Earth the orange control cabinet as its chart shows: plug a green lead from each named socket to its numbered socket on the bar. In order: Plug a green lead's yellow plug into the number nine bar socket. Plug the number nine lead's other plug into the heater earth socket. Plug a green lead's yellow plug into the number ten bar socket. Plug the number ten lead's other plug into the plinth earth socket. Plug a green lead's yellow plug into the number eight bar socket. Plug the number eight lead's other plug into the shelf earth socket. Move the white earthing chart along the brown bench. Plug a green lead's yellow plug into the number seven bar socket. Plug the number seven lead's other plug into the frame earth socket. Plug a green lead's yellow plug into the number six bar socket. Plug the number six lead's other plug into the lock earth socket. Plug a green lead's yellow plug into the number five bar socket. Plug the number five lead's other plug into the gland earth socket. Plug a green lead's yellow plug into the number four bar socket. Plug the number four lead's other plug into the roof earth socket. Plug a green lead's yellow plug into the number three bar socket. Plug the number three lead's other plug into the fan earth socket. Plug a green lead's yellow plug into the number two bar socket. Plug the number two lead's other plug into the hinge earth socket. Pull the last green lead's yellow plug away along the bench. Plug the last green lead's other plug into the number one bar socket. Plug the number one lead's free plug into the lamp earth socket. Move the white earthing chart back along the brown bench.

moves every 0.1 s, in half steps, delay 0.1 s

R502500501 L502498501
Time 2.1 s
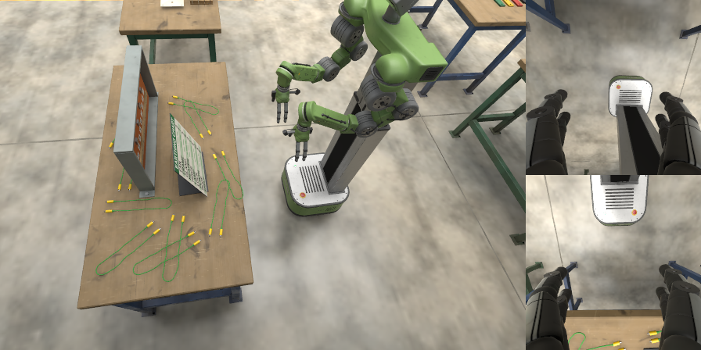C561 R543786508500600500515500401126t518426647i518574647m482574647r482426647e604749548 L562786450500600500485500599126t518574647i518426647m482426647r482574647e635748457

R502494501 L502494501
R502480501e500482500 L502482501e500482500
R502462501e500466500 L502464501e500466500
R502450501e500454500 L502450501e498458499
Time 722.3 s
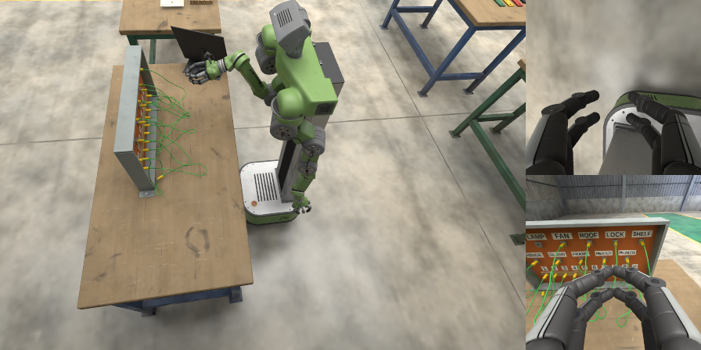C561 R430746521406531487487500599000t518493646i518506646m482506646r482493646e533789540 L596929428528596492405527486040t518528647i518472647m482472647r482528647e575793434

hold
hold
hold
hold
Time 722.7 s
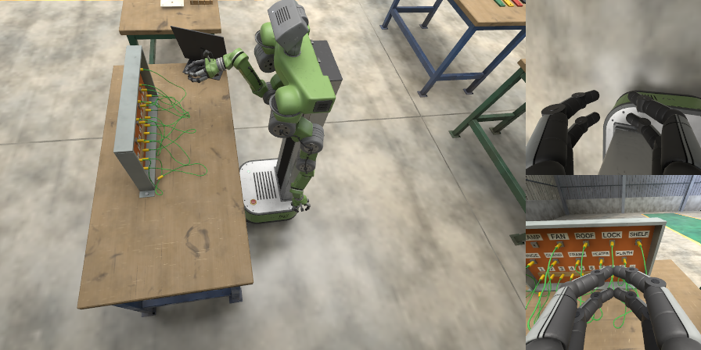C561 R429746522406531487487500599000t518493646i518506646m482506646r482493646e532789540 L595930429528596492405527486040t518528647i518472647m482472647r482528647e574793434

hold
hold
hold
hold
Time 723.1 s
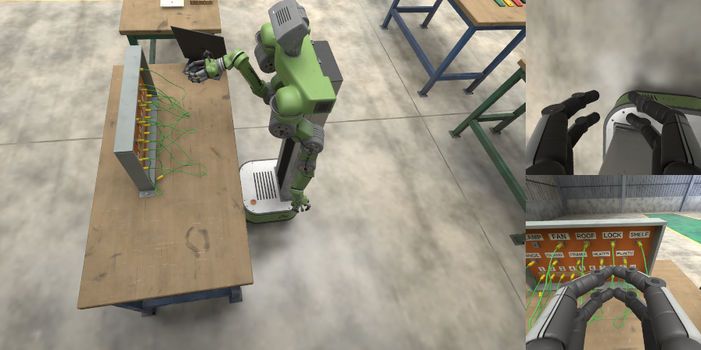C561 R430746522406531487487500599000t518493646i518506646m482506646r482493646e532789540 L595930429528596492405527486040t518528647i518472647m482472647r482528647e574793434

hold
B496500500
B485500499
B470500497
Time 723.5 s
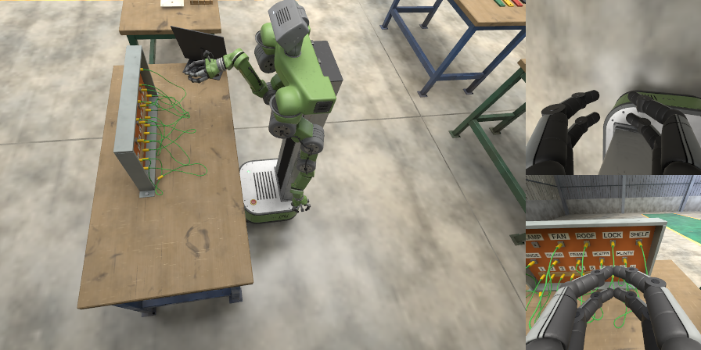C561 R430746521406531487487500599000t518493646i518506646m482506646r482493646e535789541 L596930429529596493405528486040t518528647i518472647m482472647r482528647e577793435

B460500497
B459500497
B467500498
B482500498
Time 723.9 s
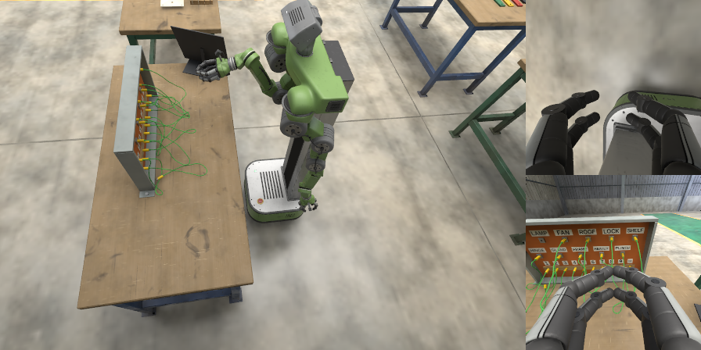C561 R448746525405530488488500599000t518493646i518506646m482506646r482493646e551789543 L612930431528596492405527487040t518528647i518472647m482472647r482528647e592793437

hold
hold
hold
hold
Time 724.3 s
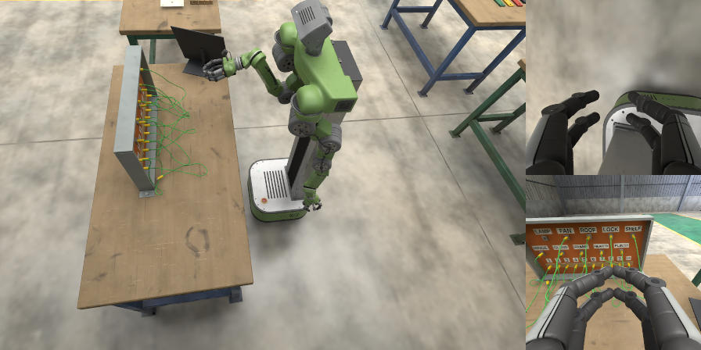C561 R448747525406531489488500599000t518493646i518506646m482506646r482493646e551789543 L613929431529595492405528487040t518528647i518472647m482472647r482528647e593793436

Ri500496499
Rr500504499
hold
hold
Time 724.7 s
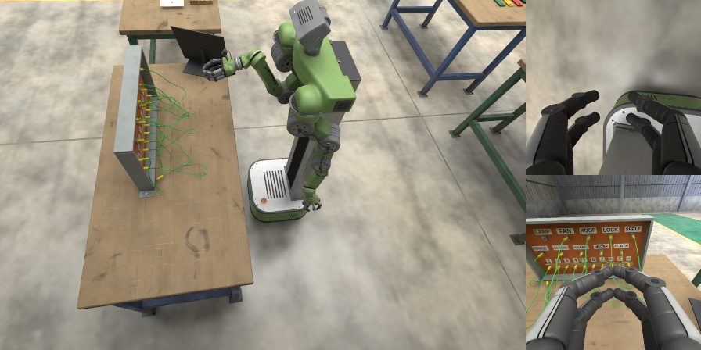C561 R450746526406531488488500599000t518493646i518506646m482506646r482493646e552789543 L614930431528596492405527487040t518528647i518472647m482472647r482528647e593793437

Rm500496499
hold
R499504494500498500500
R492514471500488502500
